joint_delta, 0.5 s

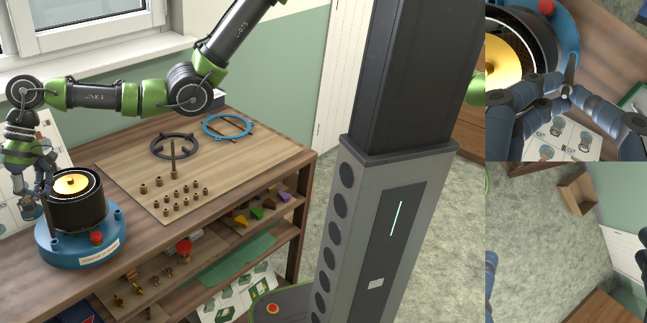R joints -1 -52 139 0 -94 -2, 212 -214 227, 55 3 -84, 84 5 55, 126, tips 0 -75 146, 12 74 147, -12 74 147. L joints 84 30 70 -30 -82 -124, 94 805 248, 5 -9 -99, -78 62 -10, 0, tips 0 11 145, 12 -10 147, -12 -1 144. Torso joints 806. Base. Camera -818 644 909, 77 -29 -57, -33 -94 3

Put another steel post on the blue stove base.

R498500500500500502500i500500500m500500500 L497509475493508524500t500493497i500512494m500500500
